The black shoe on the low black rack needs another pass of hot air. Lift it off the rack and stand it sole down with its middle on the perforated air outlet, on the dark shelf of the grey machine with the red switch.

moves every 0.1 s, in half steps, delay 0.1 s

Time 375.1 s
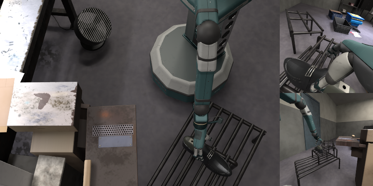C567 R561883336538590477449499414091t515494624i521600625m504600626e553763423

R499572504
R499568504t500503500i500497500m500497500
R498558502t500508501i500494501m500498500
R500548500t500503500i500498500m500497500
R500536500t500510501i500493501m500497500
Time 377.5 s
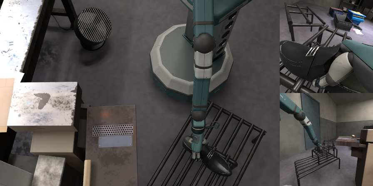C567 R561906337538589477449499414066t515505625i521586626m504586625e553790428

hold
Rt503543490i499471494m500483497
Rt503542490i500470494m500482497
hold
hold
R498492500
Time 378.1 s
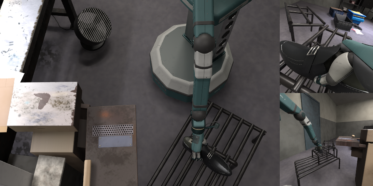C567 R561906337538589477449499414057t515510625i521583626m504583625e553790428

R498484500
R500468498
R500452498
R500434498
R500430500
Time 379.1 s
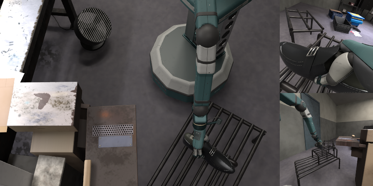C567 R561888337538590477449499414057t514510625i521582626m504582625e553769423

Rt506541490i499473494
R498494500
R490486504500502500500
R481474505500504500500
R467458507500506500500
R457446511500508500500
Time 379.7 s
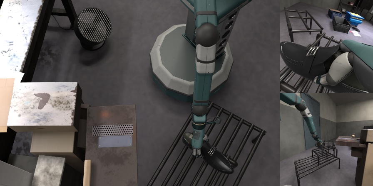C567 R558885337538590476448500415057t515510625i521582626m504582625e551764423

R443434513500510500500
R433426514500510500500
R427420515500512500500
R428418517500512500500
R427416515500512500500
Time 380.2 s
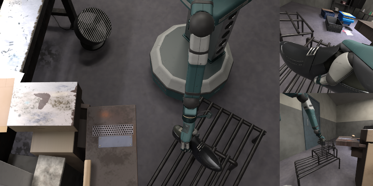C567 R543870340535590473440499420057t515510625i521582626m504582625e544748424

R426416516500512500500
R424420518500514500500
R422424518500514500500
R420428517500514500500
R416430517500514500500
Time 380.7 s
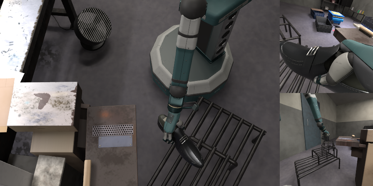C567 R523849344532589469431499428057t515510625i521582626m504582625e535730430

R410436520500516500500
R406444521500516500500
R404450521500516500500
R402456521500516500500
R398464522500518500500
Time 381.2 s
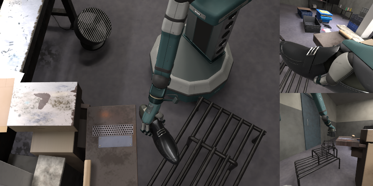C567 R499835349527590465421499438057t515510625i521582626m504582625e525719438

R395474524500518500500
R395482524500516500500
R396488522500516500500
R402496523500516500500
R408506522498514500500
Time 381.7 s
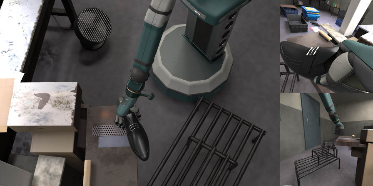C567 R472829355521590461412500452057t515510625i521582626m504582625e515719443

R420516519498512502500
R434524516500510500500
R452530514500508500500
R463534510
R479534505498502502500
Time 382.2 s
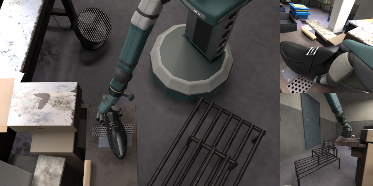C567 R452835359517590459408500461057t515510625i521582626m504582625e506728445

R488528504498502500500
R495520505
R496512503
hold
hold
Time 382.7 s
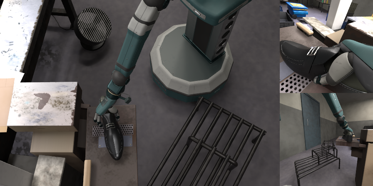C567 R449843359516589458407499463057t516510625i521582625m504582625e503735443

hold
R500504502t501522497i499486498m501493498
Rt499500500i500500501m500500501
R500504500t500498500i500502500m500502500
Rt500497500i500504500m499504500
Rt500492499i500510499m500510499
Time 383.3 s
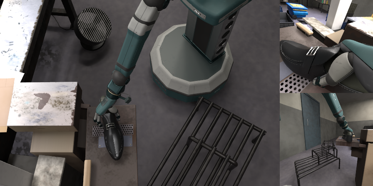C567 R449844359516589458407499463065t516505625i521585626m504584626e503735443

Rt499486499i500518499m500518499
Rt499488499i500514500m500513500
Rt499496500i500504500m500505500
Rt500502500
hold
Rt500502500
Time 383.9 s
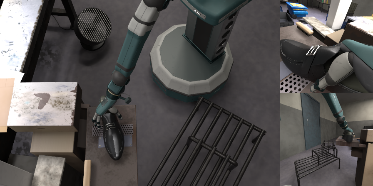C567 R449844359516590458407499463088t515495624i521598626m504598625e503735443

hold
R500496500t500492499i500508499m500508500
R500488500
R500476500
R500462502
R500448502
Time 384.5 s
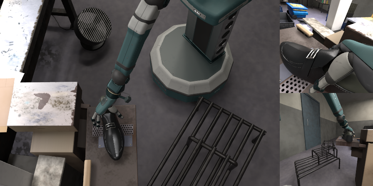C567 R449840359516589458407499463096t515488623i521605624m504606625e504733444

R500434502
R505422505
R510410513
R513412518
R516422522
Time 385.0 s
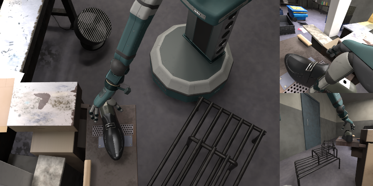C567 R450820361516589458407499463096t515488623i521605624m504606625e507719449

R515438520
R513456516
R507474509
hold
R502498500
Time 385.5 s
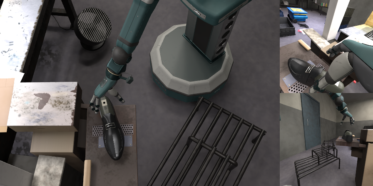C567 R453808366516589458407499463096t515488623i521605624m504606625e512707455

R500500500500500500500
hold
hold
hold
hold
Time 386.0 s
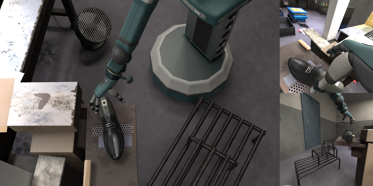C567 R453808366516590458407499463096t515488623i521605624m504606625e512707455

hold
hold
hold
hold
hold
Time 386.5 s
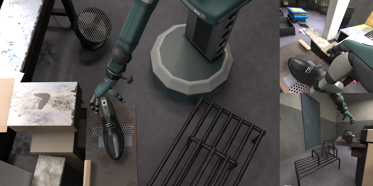C567 R453808366516590458407499463096t515488623i521605624m504606625e512707455

done
